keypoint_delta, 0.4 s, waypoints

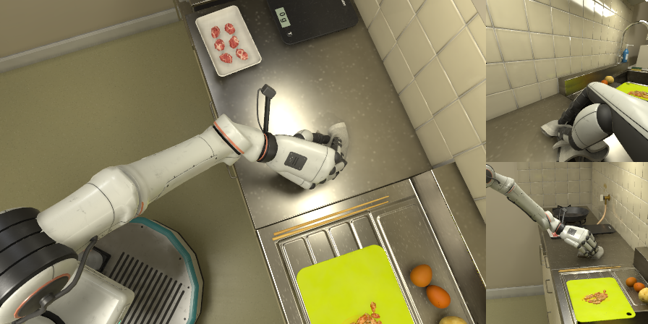R 209 826 243, 53 75 40, 76 -22 -61, 4, tips 21 48 177, 31 71 178, 5 75 180, -17 74 171, -39 73 155. Camera 873, -1 97 23, 100 1 0

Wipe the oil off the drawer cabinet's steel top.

R472505565501499498494502503t504536486i497481492m501487493r500500500l500500499
